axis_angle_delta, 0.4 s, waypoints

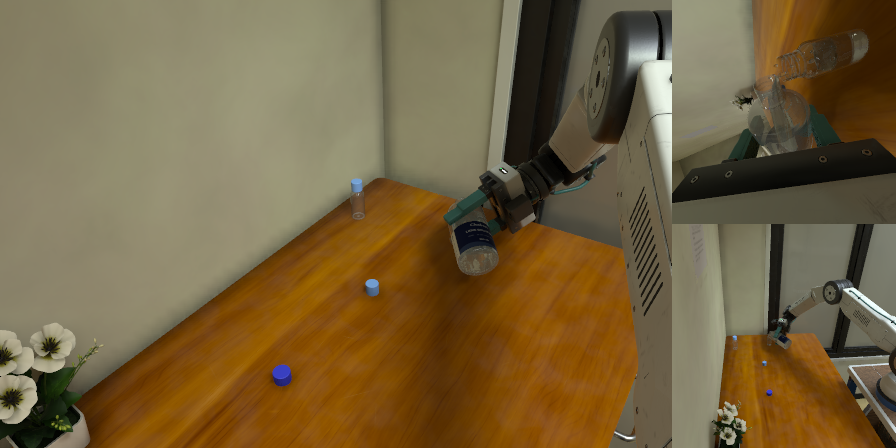R 646 -568 74, 50 75 -43, -24 -35 -91, 59. Camera 341 92 579, 55 -63 -56, -78 -62 -7

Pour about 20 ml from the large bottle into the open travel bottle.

position: 0.0 0.0 -0.1; rotation: -0.83 -0.55 0.02 0.8; gripper: 5.6
